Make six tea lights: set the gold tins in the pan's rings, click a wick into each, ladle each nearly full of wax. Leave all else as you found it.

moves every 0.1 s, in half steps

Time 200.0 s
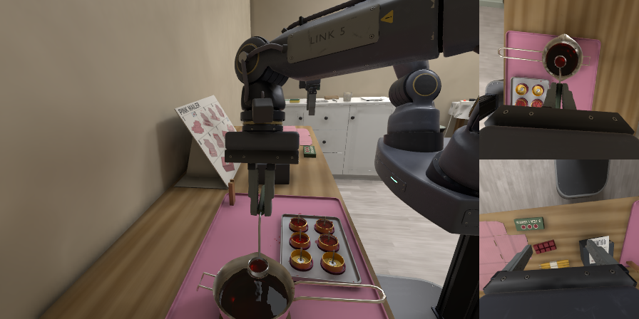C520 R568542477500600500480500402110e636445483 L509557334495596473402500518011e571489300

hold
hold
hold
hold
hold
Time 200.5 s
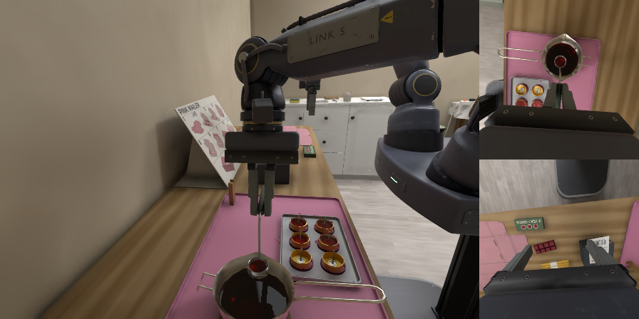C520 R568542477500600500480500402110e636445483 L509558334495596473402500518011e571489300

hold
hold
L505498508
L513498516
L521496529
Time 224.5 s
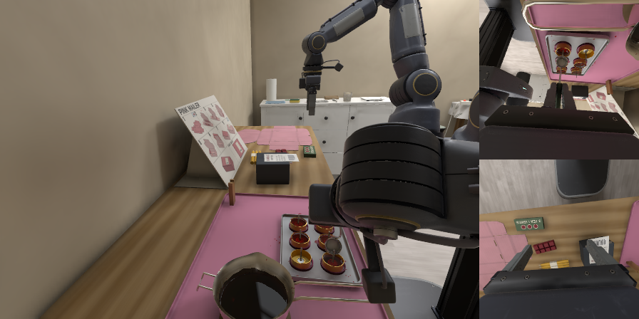C520 R568542477500600500480500402110e636444483 L543564337519567571403502524011e607531273

hold
hold
hold
hold
hold
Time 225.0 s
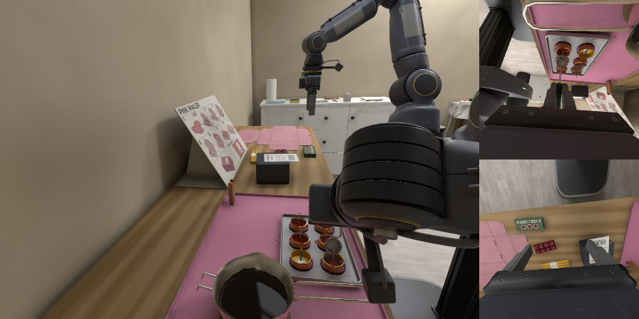C520 R568542477500600500480500402110e636444483 L543564337519567571403502524011e607531273

L503492508491500501500
L505486516481500503500
L506480524473500506500
L505476526468500506500
L503468522468500506500
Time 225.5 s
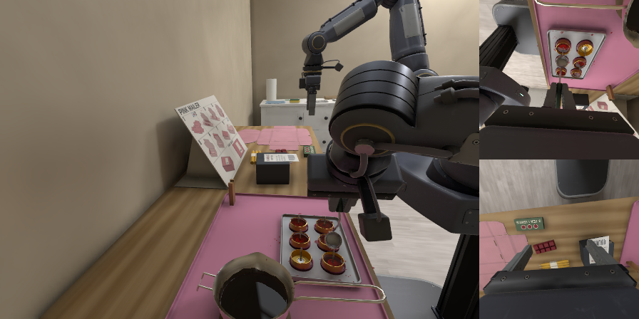C520 R568542477500600500480500402110e636444483 L544560342516581557403504523011e604520273

L497464514473500506500
L473464499473500506500e461444521
L446468483470500505500e447450528
L428476471468500506500e439452535
L424484464467500508500e440458537
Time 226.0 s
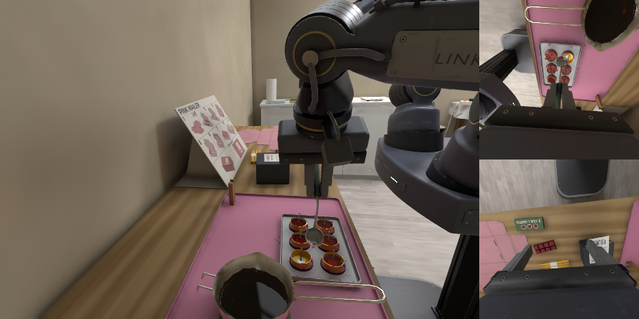C520 R568542477500600500480500402110e636445483 L531552338512595529403505522011e592505279

L422492461470500505500e443470537
L420498459474500505500e445484536
L421506456477500505500e448496534
L425512456480500506500e452504532
L442532466484500505500
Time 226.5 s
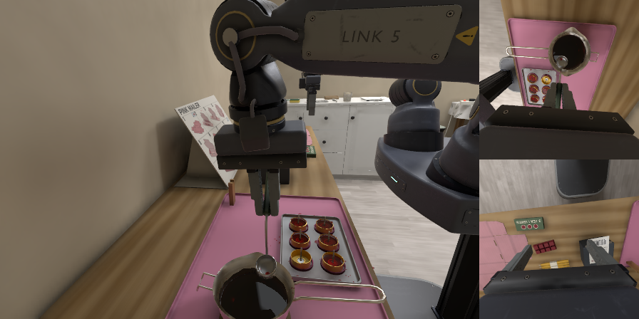C520 R568542477500600500480500402110e636444483 L510553327508599508402506520011e577501289

L464550481488500503500
L483562492488500503500
L497564502489502502500e489526502
L503552505492500503500e493524500
L503534505495500503500e494518499
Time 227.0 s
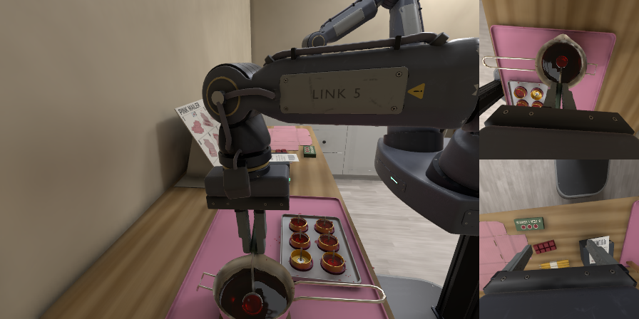C520 R568542477500600500480500402110e636445483 L506569326506600498402506520011e572507291

L504518502
L503502501500500500500
L503490501
L501478502
L501466502
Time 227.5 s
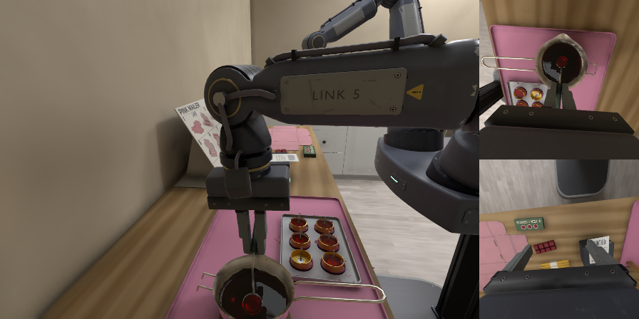C520 R568542477500600500480500402110e636444483 L506567326506600498402506520011e572507291

L504458502497500499500
L509462511489500502500
L515468519479500504500
L519476526473500506500e488470522
L521480529468500506500e483472528
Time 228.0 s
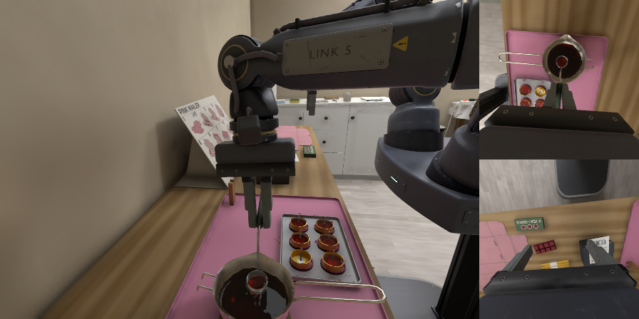C520 R568542477500600500480500402110e636444483 L509559329503599485402506519011e571498294

L517486522474500505500e485480524
L513492513485500503500
L506496506494500502500
hold
L503498501
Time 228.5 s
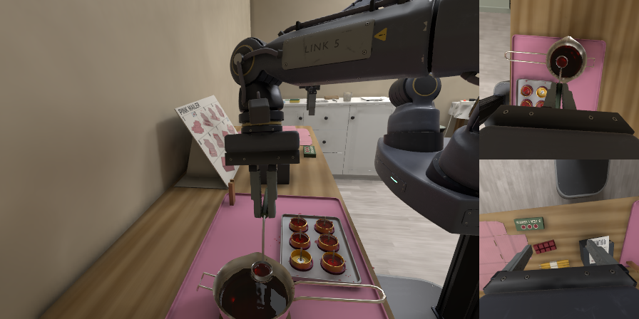C520 R568542477500600500480500402110e636445483 L511558333501596471402506519011e569495298

hold
hold
hold
hold
hold
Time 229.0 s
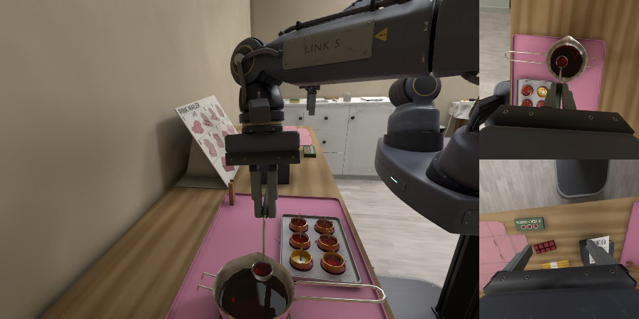C520 R568542477500600500480500402110e636445483 L511558333501596471402506519011e569495298

hold
L508498504
L517498511
L531498518
L544498526
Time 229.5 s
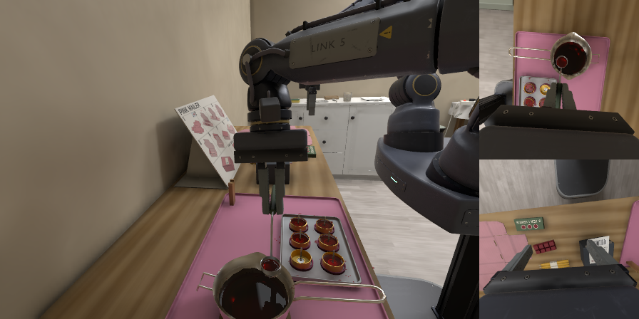C520 R568542477500600500480500402110e636445483 L516558336500596471402506519011e570494297

L557498536502500499500
L567502544e505494497
L568508546e501500497
L571514549503500498500e498498504
L569514550e494500506
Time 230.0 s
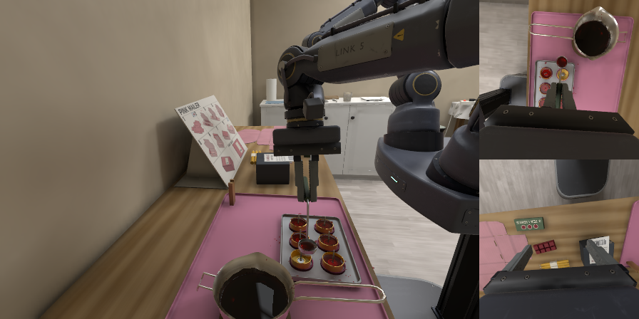C520 R568542477500600500480500402110e636444483 L533560348501596473402506519011e572492297

L570514548e491502508
L565516544502498499500e488502510
L553516537504498499500e488506508
L535520520512500497500
L516520502518500495500
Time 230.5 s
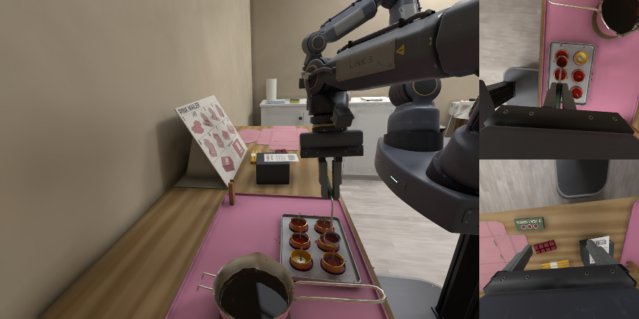C520 R568542477500600500480500402110e636444483 L546564357502597477402506519011e570493298

L505514489526500495500
L500508486530500495500
L498498482532500494500
L498490479533500492500e557538448
L497486478534500494500e559544452
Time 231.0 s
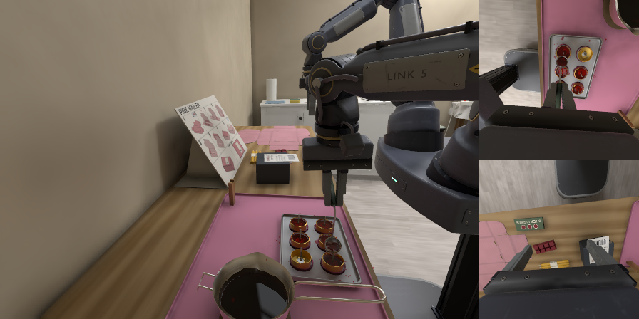C520 R568542477500600500480500402110e636444483 L546565352508599508402507520011e583501284

L497488478534500494500e556544458
L496490476534500494500e554550462
L496490476534500494500
L496494476534500494500
L496496476534500494500
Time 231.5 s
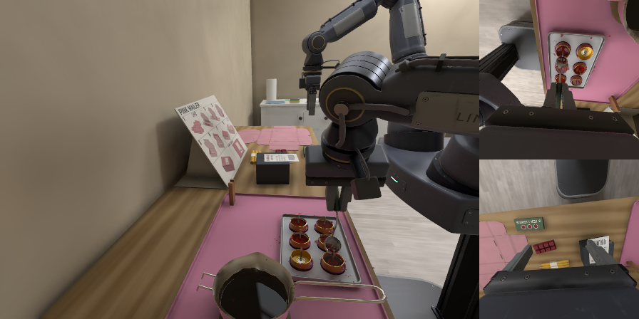C520 R568542477500600500480500402110e636444483 L545563346513590541403504522011e598514275

L498498475533500492500
L498498475533500492500
L498500475534500494500
L498502475533500492500e519556497
L498502482527500494500e508552502
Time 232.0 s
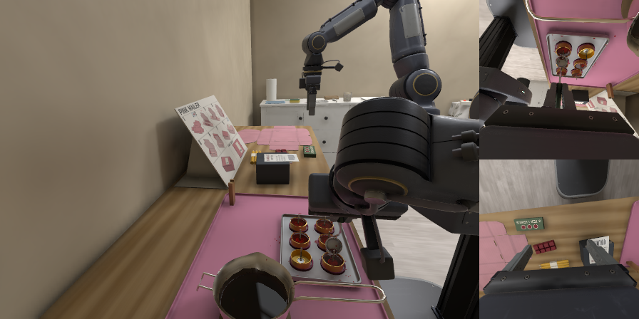C520 R568542477500600500480500402110e636445483 L543564339519572567403503523011e605529273

L500502488518500498500e504530502
L501500494509500499500e501514502
L502500499
L501498502500500500500
hold
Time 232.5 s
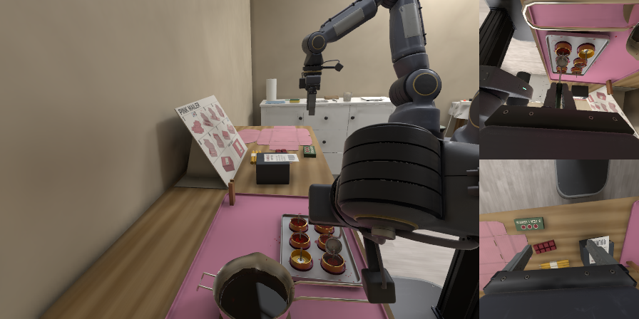C520 R568542477500600500480500402110e636444483 L543564337519567571403503524011e606533273

hold
hold
hold
hold
hold
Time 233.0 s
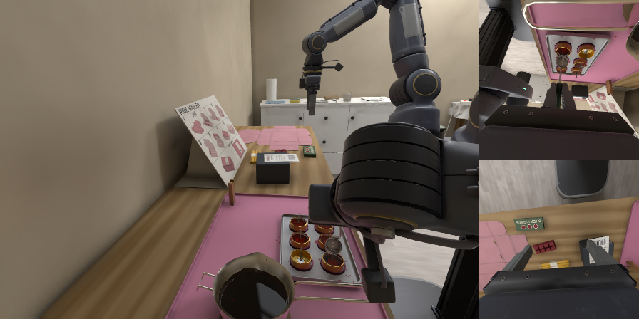C520 R568542477500600500480500402110e636444483 L543564337519567571403503524011e606533273

hold
hold
hold
hold
hold
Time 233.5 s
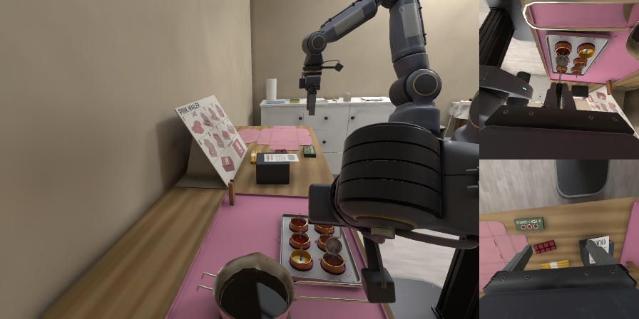C520 R568542477500600500480500402110e636444483 L543564337519567571403503524011e606533273

hold
hold
hold
L503492508491500501500
L505486516481500503500
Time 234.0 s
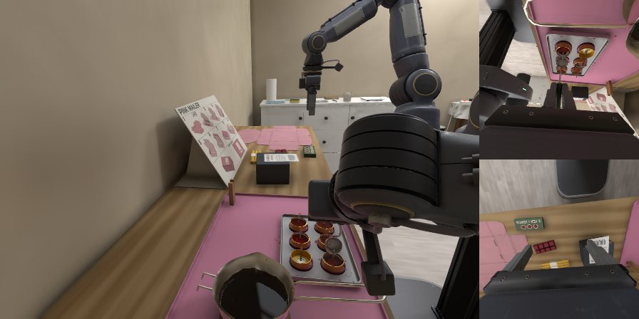C520 R568542477500600500480500402110e636444483 L543563338519569570403503524011e606532273

L506480524471500507500
L508476526467500508500
L503470522470500505500
L495462515473502506500
L472462497473502506500e458444520
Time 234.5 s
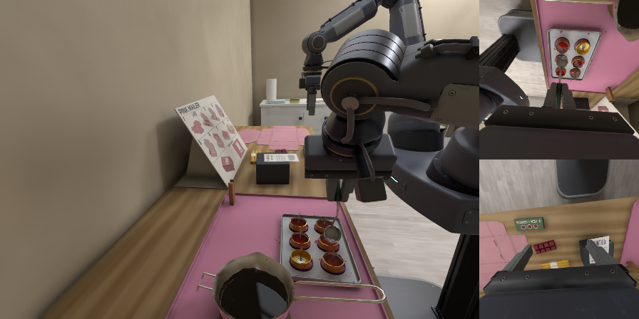C520 R568542477500600500480500402110e636444483 L543556343515587547403504523011e600515274

L446468480472500504500e448448527
L430478470468500506500e443450533
L423486467467500508500e440458537
L420492462470500505500e445470536
L419496457473500506500e445482536
